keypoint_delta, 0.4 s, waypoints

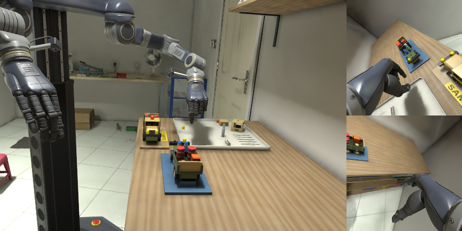R -270 184 520, 0 100 0, 80 0 -60, 96, tips 15 -12 123, 21 106 124, 4 106 125, -13 107 122, -28 104 102. L 85 269 939, 1 100 -3, -4 3 100, 10, tips 14 -29 124, 15 -64 125, 7 -44 70, -10 -41 63, -21 -40 57. Base. Camera 387, 2 27 96, 100 -6 0

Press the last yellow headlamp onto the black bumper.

R500500500 L501536656511499506481500503t500500500i500500500m499500503r500500503l500500502 B500500500
